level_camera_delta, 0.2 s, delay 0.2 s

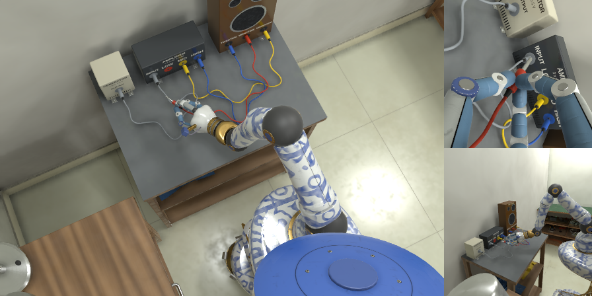R -133 1474 583, -75 34 57, 39 -46 80, 5, tips 0 -12 146, 5 3 143, -11 9 146. Base. Camera 1570, 0 96 29, 100 0 0

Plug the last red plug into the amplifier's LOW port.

R492516559491527488495t500506497i498499499m507493496 B500500500
